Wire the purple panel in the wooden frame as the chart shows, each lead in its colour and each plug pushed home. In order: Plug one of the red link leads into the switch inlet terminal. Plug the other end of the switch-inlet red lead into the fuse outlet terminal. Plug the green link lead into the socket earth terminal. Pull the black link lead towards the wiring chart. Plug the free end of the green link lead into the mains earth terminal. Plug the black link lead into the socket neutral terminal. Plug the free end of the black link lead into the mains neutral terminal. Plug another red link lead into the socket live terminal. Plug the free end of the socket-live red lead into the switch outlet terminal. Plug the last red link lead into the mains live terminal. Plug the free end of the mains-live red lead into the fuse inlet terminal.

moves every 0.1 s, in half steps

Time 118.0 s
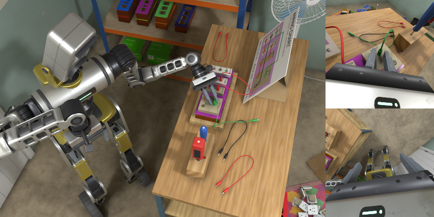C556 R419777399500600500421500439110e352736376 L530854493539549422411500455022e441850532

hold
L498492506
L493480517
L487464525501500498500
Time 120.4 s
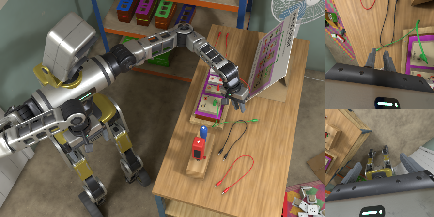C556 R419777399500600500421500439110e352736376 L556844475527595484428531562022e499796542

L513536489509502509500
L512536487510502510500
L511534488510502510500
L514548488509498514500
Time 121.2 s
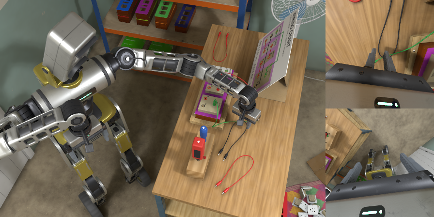C556 R419777399500600500421500439110e352735376 L563867469503600500422502562022e504813514

L502558497503498507500
L501540498
hold
L502504501
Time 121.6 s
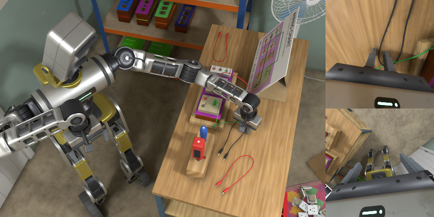C556 R418777399500600500421500439110e352735376 L563875469500600501421499562022e504816509

L502504501500498500500
hold
L502504501500498500478
hold
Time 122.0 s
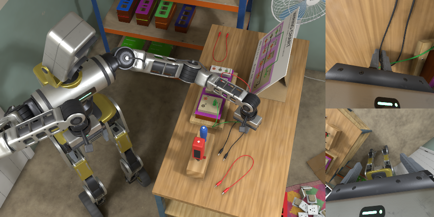C556 R419777399500600500421500439110e352736376 L563875469500600500421500561002e504816509

hold
hold
hold
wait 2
L509500501498500496500
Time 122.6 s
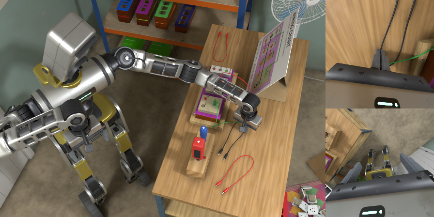C556 R419777399500600500421500439110e352736376 L563875469500600500421500561002e504816509

L525492503493500490500
L541486505489500485500
L551482505484500481500
L560484499482500477500
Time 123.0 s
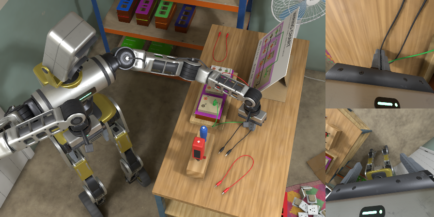C556 R419777399500600500421500439110e352736376 L573873470512599491422515560002e504815511

L564488497483500476500
L564492489481500474500
L563496481481500474500
L557500472482500477500
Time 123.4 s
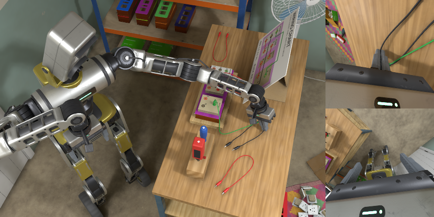C556 R419777399500600500421500439110e352735376 L586871467530593478427537557002e505814510

L550502465484500478500
L540504462487500481500
L530506465491500486500
L517506476494500491500
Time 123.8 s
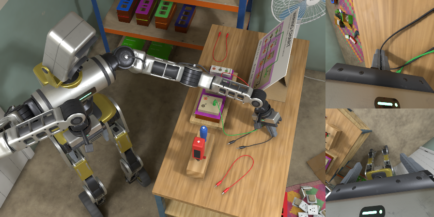C556 R419777399500600500421500439110e352735376 L594872459540586469432551553002e505814501

L508502489
hold
hold
L499500502500498500500
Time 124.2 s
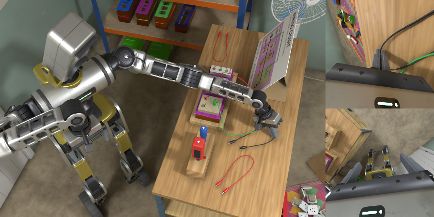C556 R419777399500600500421500439110e352735376 L595872459541586469432552553002e505814500

L502492511500490500500
L505484523499482502500
L509480536499474502500
L511484543500468500500
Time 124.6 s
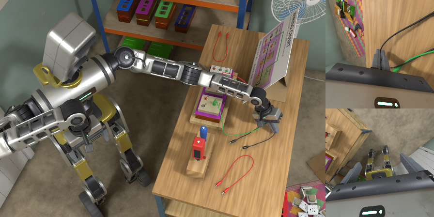C556 R419777399500600500421500439110e352735376 L596869464545586476425551541002e505814504

L517492549500464500500
L520498551500466500500
L521506550500470500500
L522512545500474500500
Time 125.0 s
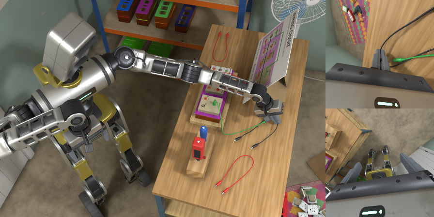C556 R419777399500600500421500439110e352735376 L600869475550586487417551522002e505813506

L519516536500478500500
L517514527501484498500
L509510514
L502504504500498500500
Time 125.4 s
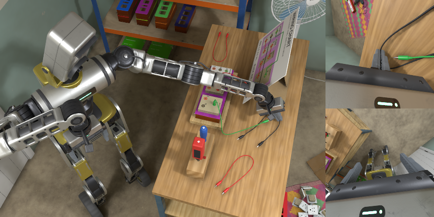C556 R419777399500600500421500439110e352735376 L603872480551586492415552514002e506811502

L500500500
hold
hold
L495498504500498500500
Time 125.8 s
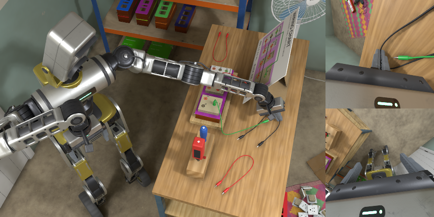C556 R419777399500600500421500439110e352735376 L603872480551586492415551513002e507811501

L488494506500496500500
L483492510500496500500
L481494509500496500500
L483496507500496500500
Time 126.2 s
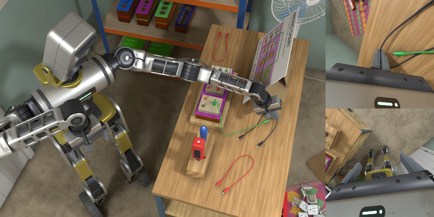C556 R419777399500600500421500439110e352736376 L599870482551586494415552511002e504814509

L484500506500496500500
L489500505
hold
hold
